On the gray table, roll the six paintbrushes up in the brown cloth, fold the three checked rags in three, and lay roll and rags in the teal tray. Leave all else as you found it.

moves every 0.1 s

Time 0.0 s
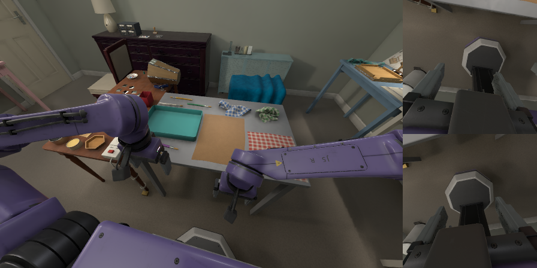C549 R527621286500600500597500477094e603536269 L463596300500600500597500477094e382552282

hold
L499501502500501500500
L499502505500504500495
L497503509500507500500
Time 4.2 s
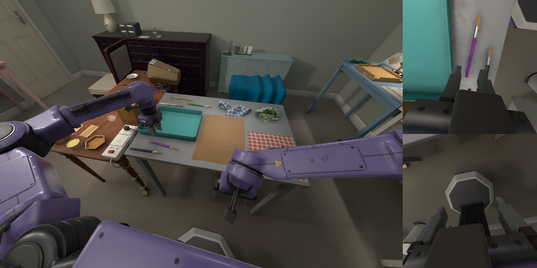C549 R527622286500600500597500477094e603536269 L447621360500600500469500405033e390563298

L503536498
L504541497500501500497
L504540497
L504535498
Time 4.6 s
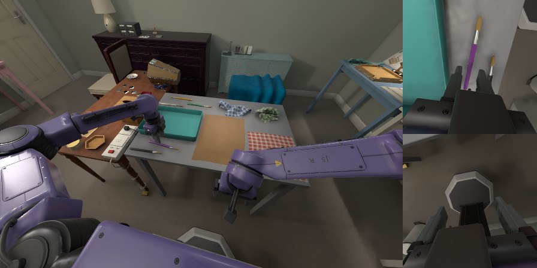C549 R527622286500600500597500477094e603536269 L448634359500600500468500405030e391567299

L503527499500500501500
L502520499
L501511499
L500505499
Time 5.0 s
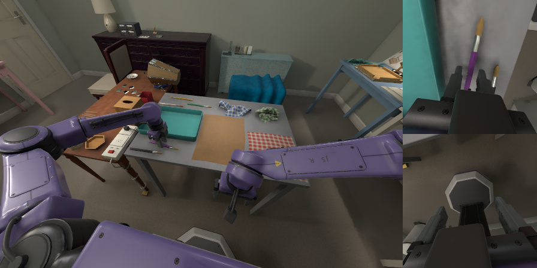C549 R527622286500600500597500477094e603536269 L449642359499600500468499405030e392569301

hold
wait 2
L500500500
L500501500
L500502500
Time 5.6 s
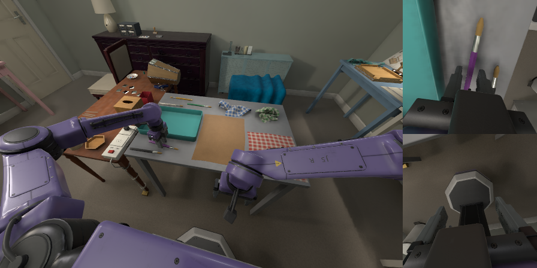C549 R527622286500600500597500477094e603536269 L449643359499600500468500405030e392569301

L500503500
L501503500
L501503500
L500503500
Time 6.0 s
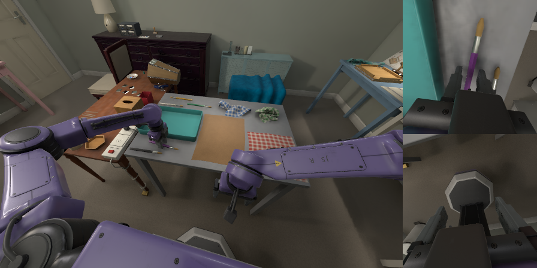C549 R527622286500600500597500477094e603536269 L449644359499600500468499405030e392569301

L500503500
L500503500
L500503500
L500503500
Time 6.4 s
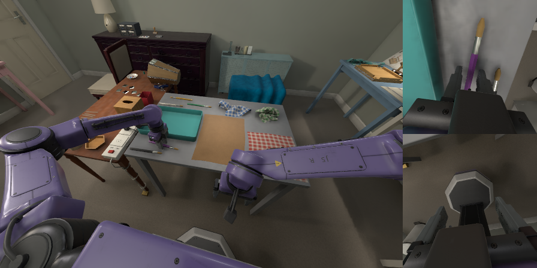C549 R527622286500600500597500477094e603536269 L449645359499600500468500405030e392570301

L500503500
L500504500
L500500500
hold
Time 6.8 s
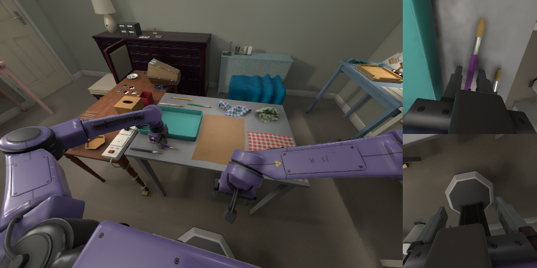C549 R527622286500600500597500477094e603536270 L449645359499600500468500405030e392570301

hold
hold
hold
hold
L500500500500500500497
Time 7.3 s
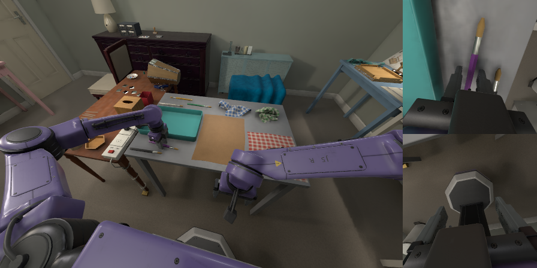C549 R527622286500600500597500477094e603536269 L449645359499600500468500405029e392570301

hold
L500500500500500500497
hold
L500500500500500500497
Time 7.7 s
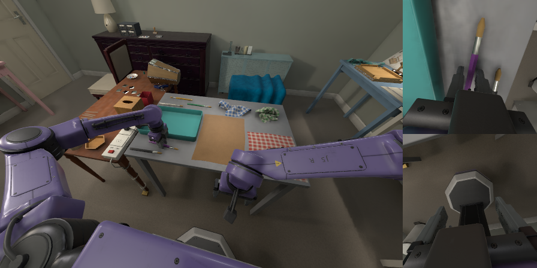C549 R527622286500600500597500477094e603536269 L449645359499600500468500405021e392570301

hold
L500500500500500500497
hold
L500500500500500500497
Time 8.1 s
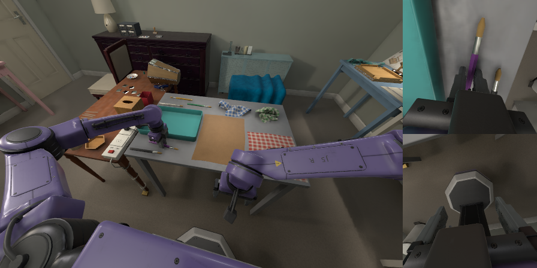C549 R527622286500600500597500477094e603536269 L449645359499600500468500405015e392570301

hold
L500500500500500500497
hold
L500500500500500500497
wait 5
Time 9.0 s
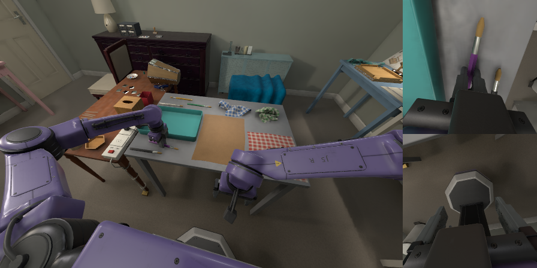C549 R527622286500600500597500477094e603536269 L449645359499600500468500405012e392570301

L500495500
L500488500
L500479500
L502473499
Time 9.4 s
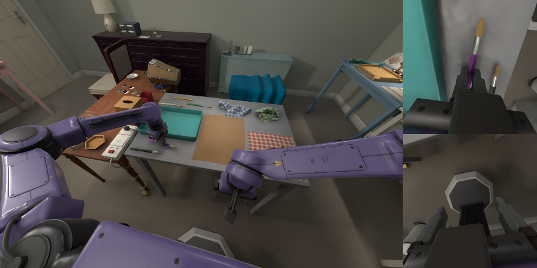C549 R527622286500600500597500477094e603536269 L449641359500600500468500405012e392568301

L510469499
L520468498500499500500
L532476498
L540486497500498500500e522493518
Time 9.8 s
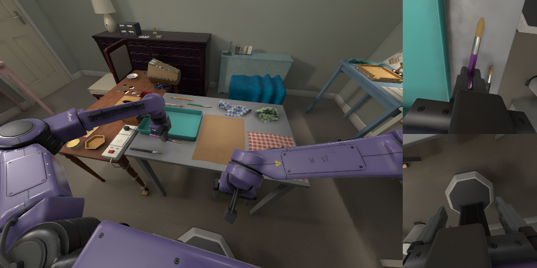C549 R527622286500600500597500477094e603536269 L457631359499600500469500405012e394564302

L546495497499498500500e527495521
L547499496499498500500e529496521
L547500496500498500500e530496520
L547500496500498500500
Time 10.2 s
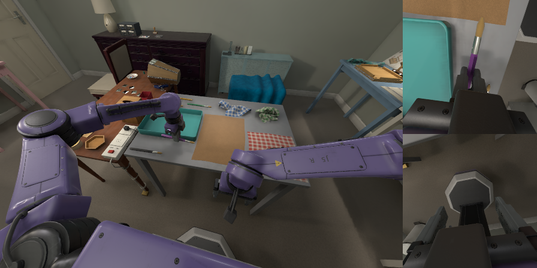C549 R527622286500600500597500477094e603536269 L473630357499600499472499404012e404562309

L547500497501497499500
L547500497
L547500497500498499500
L547499496500498500500e538498514
